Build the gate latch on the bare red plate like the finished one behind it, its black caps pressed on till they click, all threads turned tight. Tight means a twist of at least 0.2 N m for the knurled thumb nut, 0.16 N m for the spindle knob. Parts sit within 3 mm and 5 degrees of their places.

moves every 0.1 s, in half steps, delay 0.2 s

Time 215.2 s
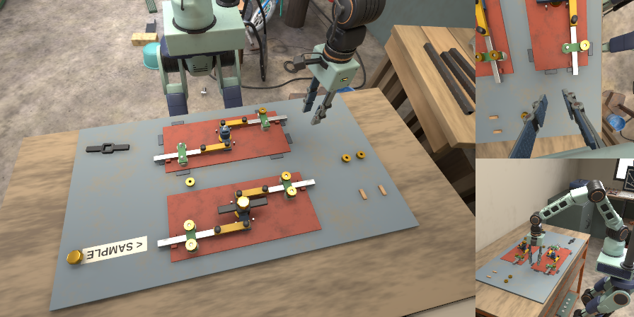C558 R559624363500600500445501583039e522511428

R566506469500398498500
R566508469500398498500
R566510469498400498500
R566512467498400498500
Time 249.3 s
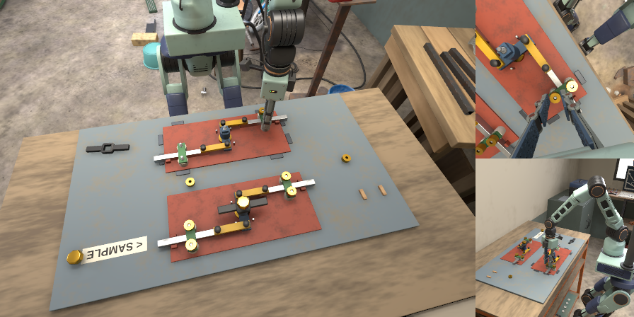C558 R525638369500600500514500599030e513503429

hold
R500500500500500500479
hold
hold
hold
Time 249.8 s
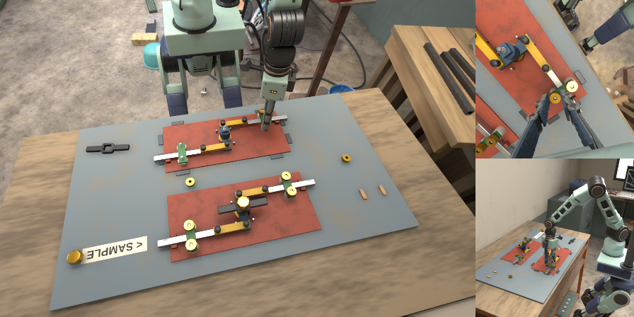C558 R525638370500600500514500599023e513503429

hold
hold
R500498498498512500500
R500498498498524500500
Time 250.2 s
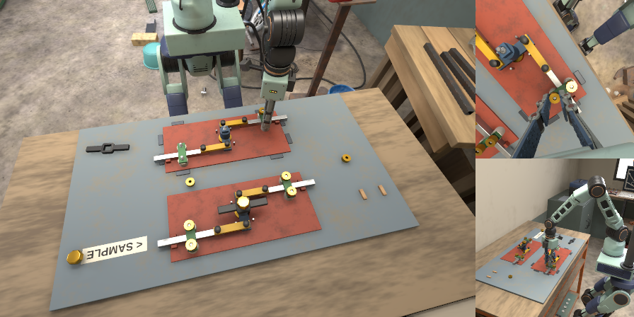C558 R525638370500600500514500599022e513503429

R500498498500544500500
R500498498500556500500
R500498500498542500500
hold
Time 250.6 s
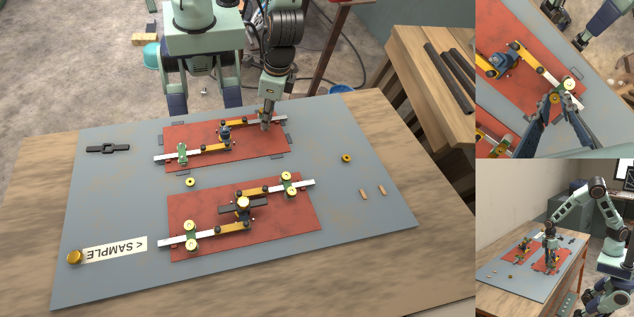C558 R525638370501600500543500590023e515504430

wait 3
R498498500
hold
hold
R498496500500502500510
R498496500500502500507
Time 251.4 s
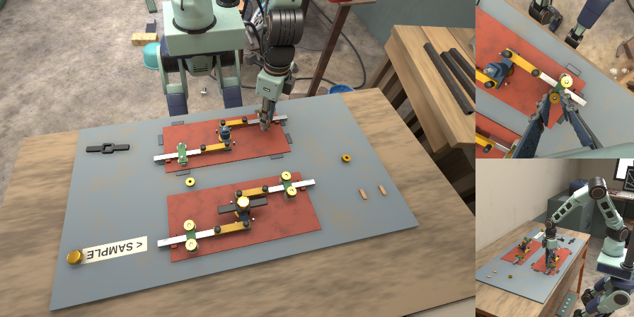C558 R525638370501600499546501589023e515504431

hold
hold
hold
hold
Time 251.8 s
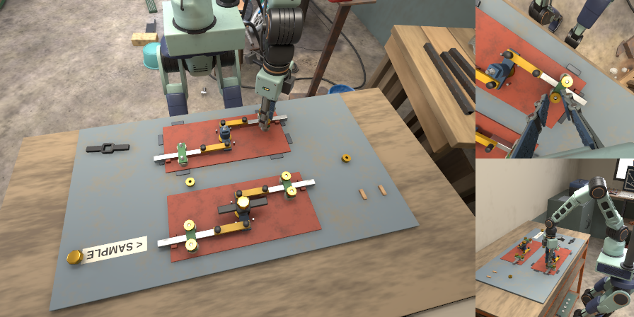C558 R525637370501600499547501588030e515504431

hold
hold
R500502500
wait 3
R504476499500496500500
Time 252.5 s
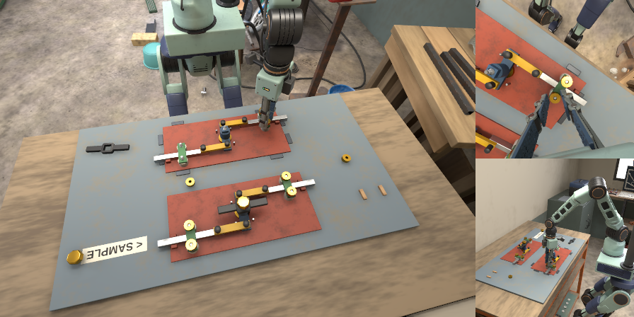C558 R525637370501600499547501588030e515504431

R514452493500488500503e492486521
R547446479500454500500
R579458463502420502506
R600472451502400502500
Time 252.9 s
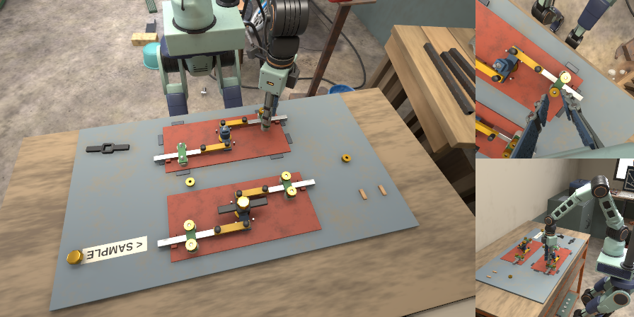C558 R530629368501600499533501595033e514502434

R604486450500394500504
R609494449500390498500
R606500451500392498500
R607506449498392498500
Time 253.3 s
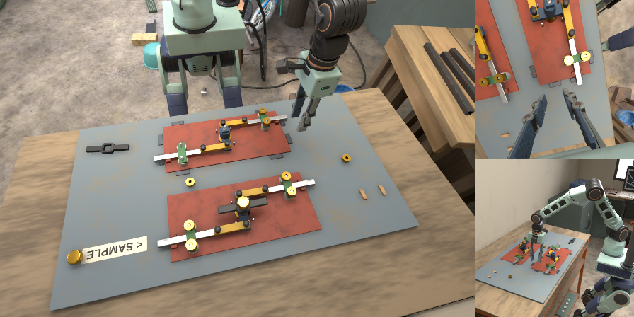C558 R552625357500600500457500590041e519509425

R606512451498394498500
R604522450500394498500
R598528453500402498500
R568534467499432496500
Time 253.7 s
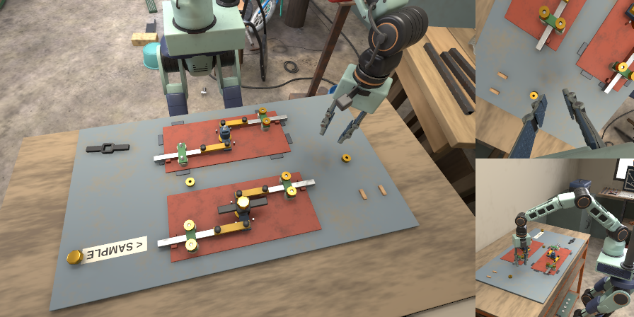C558 R575627347499600500405499531041e525525411

R538534483499462496500
R516520493498484498500
hold
hold
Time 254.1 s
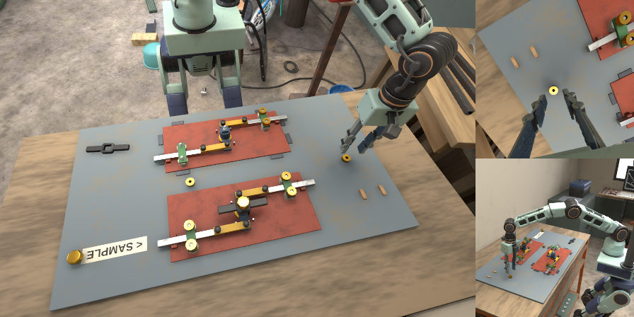C558 R585634342500600500400500497041e529537404

R500500500
hold
hold
R500526498500498500500
R500550498
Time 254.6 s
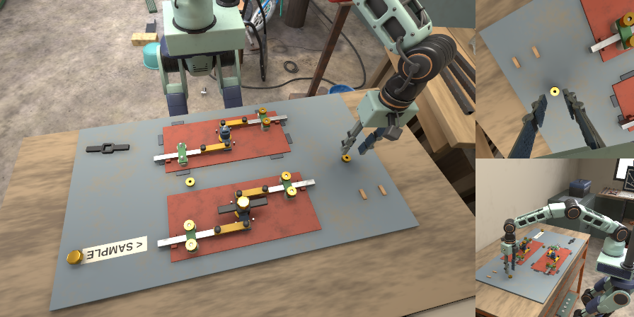C558 R585634342500600499400500497041e529537405

R500552498
R500532500
R500516500
hold
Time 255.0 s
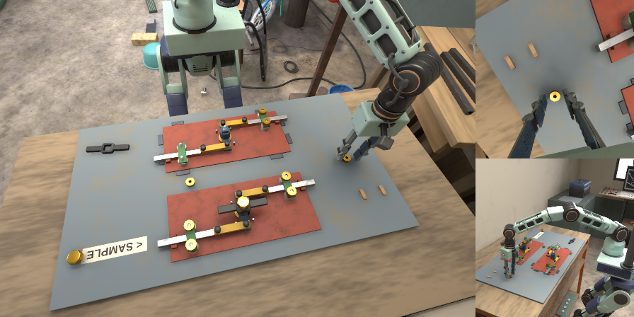C558 R585643341500600500400500496041e530541403

R500502500
R500500500500500500471
hold
R500500500
hold
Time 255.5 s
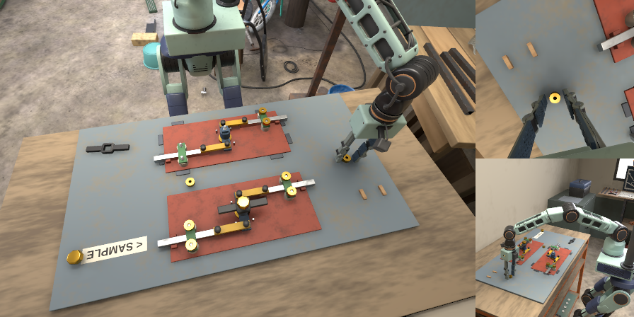C558 R585644341500600500400500496039e530542403

hold
hold
hold
hold
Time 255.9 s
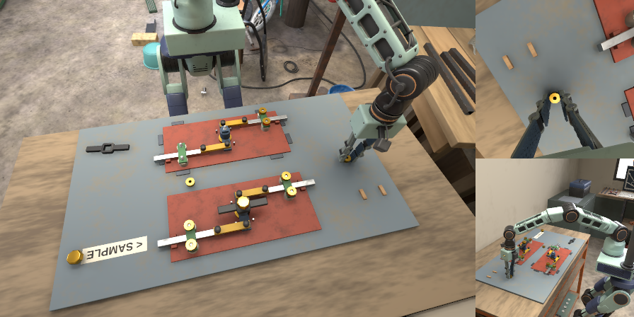C558 R585644341500600500400500496022e530542403

R490482500500492500500e496482509
R474462499500478500500
R441450498500452498500
R407454495500428500500
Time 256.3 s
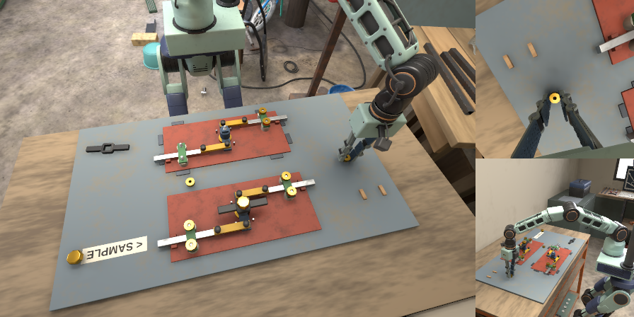C558 R582640341501600499401500488022e529537404

R387460495500412500500
R380468496502404502500
R376474495502400502500
R376478495502400502500
